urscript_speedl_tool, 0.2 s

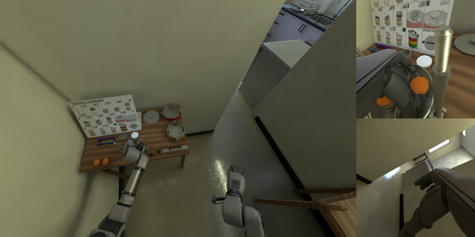R 303 730 73, 45 88 17, 18 -27 95, 96, tips 15 -12 123, 26 105 124, 5 106 125, -16 106 122, -40 102 103. L -291 829 303, 22 93 31, 85 -3 -53, 22, tips 14 -21 124, 22 -69 126, 5 -45 63, -12 -42 56, -28 -40 51. Base. Head 12 58. Camera 886, 0 84 54, 100 0 0

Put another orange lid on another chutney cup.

speedl(in_tool([0.000, 0.000, 0.000, 0.00, 0.00, 0.00]), a=5) # right
rq_move(0) # right
set_thumb([0.000, 0.000, 0.000]) # right
set_index([0.000, 0.000, 0.000]) # right
set_middle([0.000, 0.000, 0.000]) # right
set_ring([0.000, 0.000, 0.000]) # right
set_little([0.000, 0.000, 0.000]) # right
speedl(in_tool([-0.005, 0.000, 0.011, 0.00, 0.00, 0.00]), a=5) # left
rq_move(238) # left
set_thumb([0.000, 0.000, 0.000]) # left
set_index([0.000, 0.000, 0.000]) # left
set_middle([0.000, 0.000, 0.000]) # left
set_ring([0.000, 0.000, 0.000]) # left
set_little([0.000, 0.000, 0.000]) # left
set_base([0.000, 0.000, 0.00])
set_head([0.00, 0.00])
